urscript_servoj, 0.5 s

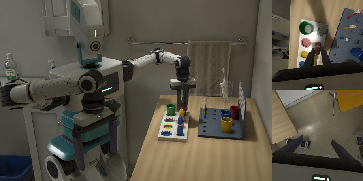R joints 127 49 -111 77 -69 103 -154, 497 -353 250, 0 0 -100, 0 -100 0, 128. L joints 80 98 -71 127 -84 96 -10, 298 421 98, 0 0 -100, 63 77 0, 26. Torso joints 287. Base. Camera 1215 -937 816, -64 69 -35, 74 67 -4
servoj([2.2097, 0.8601, -1.9313, 1.3486, -1.2050, 1.7950, -2.6857]) # right
rq_move(0) # right
servoj([1.3944, 1.7027, -1.2431, 2.2098, -1.4616, 1.6797, -0.1676]) # left
rq_move(204) # left
set_torso([0.287])
set_base([0.000, 0.000, 0.0000])

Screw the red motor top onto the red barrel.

servoj([2.2106, 0.8576, -1.9307, 1.3456, -1.2042, 1.7967, -2.6863]) # right
servoj([1.3685, 1.7065, -1.2248, 2.2130, -1.4633, 1.6696, -1.1904]) # left
rq_move(215) # left
set_base([0.000, 0.000, 0.0001])
